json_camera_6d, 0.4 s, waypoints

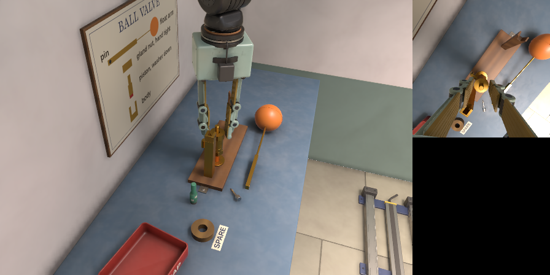R 28 -22 862, -2 78 63, 99 -9 14, 43. Camera 645, 2 -78 -63
{"arm": {"position": [0.028, -0.022, 0.862], "rotation": [-0.163, -0.621, 0.766, 0.986, -0.086, 0.140], "gripper": 0.043}}

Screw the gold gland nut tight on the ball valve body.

{"arm": {"position": [0.028, -0.022, 0.862], "rotation": [-0.585, -0.518, 0.624, 0.811, -0.353, 0.467], "gripper": 0.027}}
